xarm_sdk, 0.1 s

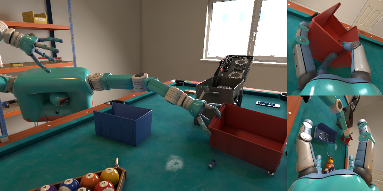R 448 117 375, -19 87 -45, 88 36 31, 126, tips 0 -73 123, 72 0 123, 0 72 123, -72 0 123. L 686 772 129, 64 69 -33, 53 -9 84, 2, tips 0 11 111, 78 0 120, 0 -4 102, -85 0 117. Camera 1338 349 433, -95 17 -27, 17 99 0
right.set_servo_cartesian([448.0, 116.6, 374.9, 145.2, -56.7, 142.3])
right.set_gripper_position(850)
right.move_thumb(0.0, -72.5, 123.2)
right.move_index(72.4, 0.0, 123.3)
right.move_middle(0.0, 72.4, 123.3)
right.move_ring(-72.4, 0.0, 123.3)
left.set_servo_cartesian([686.3, 771.9, 129.4, 111.4, -25.2, 127.7])
left.set_gripper_position(12)
left.move_thumb(0.0, 11.5, 111.3)
left.move_index(78.0, 0.0, 120.3)
left.move_middle(0.0, -3.8, 101.6)
left.move_ring(-84.8, 0.0, 116.6)

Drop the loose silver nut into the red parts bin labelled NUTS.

right.set_servo_cartesian([447.6, 116.2, 375.2, 145.2, -56.7, 142.4])
left.set_servo_cartesian([687.7, 770.3, 129.8, 110.9, -25.3, 125.4])
left.set_gripper_position(0)
left.move_thumb(0.0, 4.9, 105.6)
left.move_index(75.0, 0.0, 121.7)
left.move_middle(0.0, -3.2, 105.5)
left.move_ring(-78.6, 0.0, 120.3)
